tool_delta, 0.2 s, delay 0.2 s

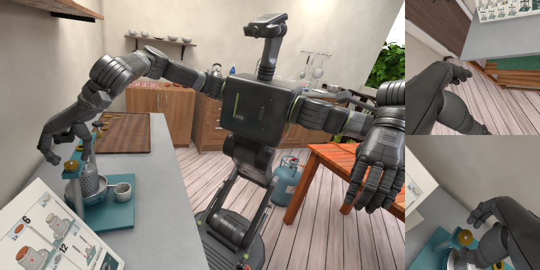R -286 288 405, 0 100 0, -92 0 -38, 41, tips 15 19 124, 24 75 125, 7 75 126, -10 40 66, -21 39 60. L 365 241 340, 0 100 0, 60 0 80, 96, tips 15 12 123, 21 -106 124, 4 -106 125, -13 -107 122, -28 -104 102. Base. Camera 535, 5 42 91, 99 -13 0

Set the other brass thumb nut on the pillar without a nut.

R441496477500500500501t500500500i500500500m500500500r500500500l500500500 L500500500 B500500500
